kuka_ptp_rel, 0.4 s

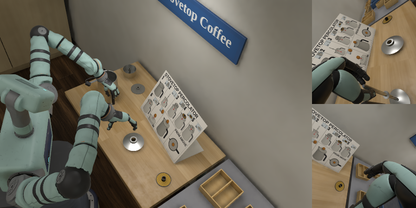R joints 140 51 -86 110 -111 100 -123, 405 -10 436, 0 0 -100, 100 0 0, 81, tips 13 -10 103, 18 89 104, 3 90 105. L joints 51 121 -70 130 106 -24 5, 365 392 167, -1 0 -100, -91 41 0, 19, tips 13 -23 105, 18 -55 105, 3 -55 105. Torso joints 250. Base. Camera 389 -668 1390, 14 62 -77, 99 -13 7

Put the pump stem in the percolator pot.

L: PTP_REL {A1 0.00, A2 -0.01, A3 -0.02, A4 -0.03, A5 0.04, A6 0.00, A7 -0.05}
L: GRIP(7.4)
L: SET_thumb({thumb_x -0.1, thumb_y -6.1, thumb_z -0.1})
L: SET_index({index_x 0.0, index_y 7.5, index_z 0.0})
L: SET_middle({middle_x 0.0, middle_y 4.3, middle_z -0.1})
